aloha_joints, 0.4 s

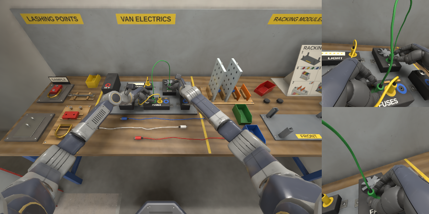R joints 14 54 -59 47 20 -21 88, 763 -58 67, 44 67 -60, 87 -49 8, 1, tips 18 37 124, 16 60 126, 6 45 63, -10 43 56, -22 42 51. L joints 31 49 -64 63 78 -36 20, 651 48 67, 2 -77 -63, -100 0 -3, 3, tips 18 -33 125, 16 -57 126, 7 -45 63, -10 -43 56, -22 -41 51. Torso joints 555. Base. Head 0 49. Camera 108 0 614, 66 0 -75, 0 -100 0
[0.546, 0.850, -1.111, 1.093, 1.364, -0.633, 0.351, 0.03, 0.018, -0.033, 0.125, 0.016, -0.057, 0.126, 0.007, -0.045, 0.063, -0.010, -0.043, 0.056, -0.022, -0.041, 0.051, 0.252, 0.937, -1.035, 0.812, 0.357, -0.372, 1.532, 0.01, 0.018, 0.037, 0.124, 0.016, 0.060, 0.126, 0.006, 0.045, 0.063, -0.010, 0.043, 0.056, -0.022, 0.042, 0.051, 0.555, 0.000, 0.000, 0.000, 0.000, 0.848]

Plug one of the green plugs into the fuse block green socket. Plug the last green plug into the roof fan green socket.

[0.535, 0.850, -1.116, 1.070, 1.360, -0.640, 0.352, 0.00, 0.018, -0.061, 0.113, 0.022, -0.029, 0.112, 0.007, -0.045, 0.063, -0.010, -0.043, 0.056, -0.022, -0.041, 0.051, 0.239, 0.935, -1.044, 0.776, 0.376, -0.360, 1.523, 0.00, 0.018, 0.062, 0.113, 0.021, 0.032, 0.113, 0.006, 0.045, 0.062, -0.010, 0.043, 0.056, -0.022, 0.042, 0.051, 0.553, 0.000, 0.000, 0.000, 0.001, 0.848]
